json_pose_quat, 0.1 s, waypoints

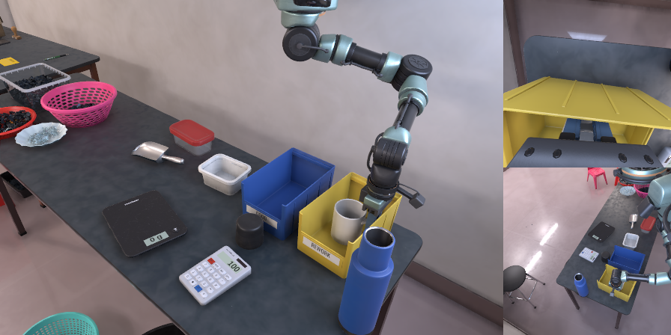R 423 138 49, 0 0 -100, 70 -71 0, 14. Camera 1094 -210 737, -82 6 -57, 7 100 1
{"arm": {"position": [0.423, 0.138, 0.049], "rotation": [0.000, -0.925, -0.381, 0.001], "gripper": 0.014}}

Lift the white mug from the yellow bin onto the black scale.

{"arm": {"position": [0.413, 0.129, 0.119], "rotation": [0.000, -0.923, -0.384, 0.000], "gripper": 0.000}}
